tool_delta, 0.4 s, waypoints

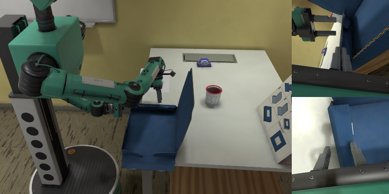R 61 954 1279, 11 92 -37, -9 -36 -93, 46. L -86 976 1254, 96 10 25, -3 96 -27, 2. Base. Camera 1030, -1 59 81, 100 2 0

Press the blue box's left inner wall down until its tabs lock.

R496490524498500500500 L500500500500500501498 B500500500
